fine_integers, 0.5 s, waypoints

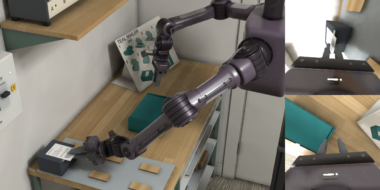R 573 -114 136, 14 10 -99, 62 -79 0, 35. L 668 472 92, 92 18 -34, -34 -7 -94, 15. Base. Camera -167 1568 1199, 37 -76 -53, -90 -43 -1
57302,-11427,13622,-29094,-10054,-2528,3546,66840,47206,9150,-15724,12926,-9071,1472,0,0,0

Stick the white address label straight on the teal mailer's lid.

57218,-11421,13667,-29087,-10057,-2537,3546,66760,47211,9201,-15705,12920,-9065,3,5,-5,1
